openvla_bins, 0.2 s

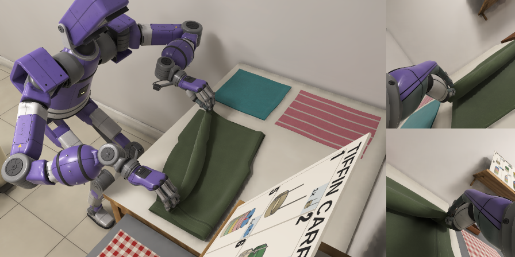R -62 211 1056, 53 80 28, 63 -16 -76, 0, tips 19 45 122, 22 61 126, 4 58 126, -13 52 122. L 51 -77 1338, 52 81 28, -64 15 75, 0, tips 18 -46 121, 20 -61 126, 4 -56 125, -12 -52 122. Base. Camera 1744, -3 -73 -68

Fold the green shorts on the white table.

125 131 133 127 129 126 0 128 128 128 128 128 128 128 128 128 128 128 128 124 133 136 128 128 128 0 128 128 128 128 128 128 128 128 128 128 128 128 128 128 128
